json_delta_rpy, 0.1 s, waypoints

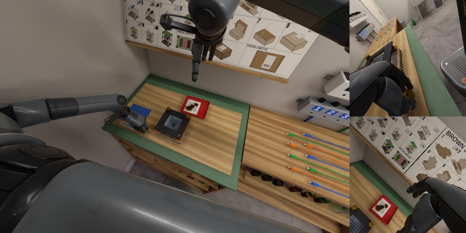R 504 49 453, 0 0 -100, 100 0 0, 96, tips 17 -13 122, 29 106 123, 6 107 125, -18 107 121. L 404 311 46, -1 -1 -100, -6 100 -1, 18, tips 17 -30 123, 25 -65 124, 6 -65 124, -13 -42 57. Base. Head 16 56. Camera 119 20 711, 54 15 -83, 28 -96 0

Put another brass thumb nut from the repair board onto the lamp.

{"right": {"position": {"x": -0.1, "y": -0.6, "z": 0.5}}, "left": {"position": {"x": 2.8, "y": -13.3, "z": 28.1}, "rotation": {"roll": 0.5, "pitch": 0.1, "yaw": 19.3}, "grip": 0.04, "thumb": {"thumb_x": 1.8, "thumb_y": -15.8, "thumb_z": -5.0}, "index": {"index_x": -1.0, "index_y": 8.1, "index_z": -2.2}, "middle": {"middle_x": 0.0, "middle_y": 7.7, "middle_z": -2.8}, "ring": {"ring_x": 0.2, "ring_y": 0.7, "ring_z": 0.5}}, "head": {"pan": 0.8, "tilt": -0.2}}
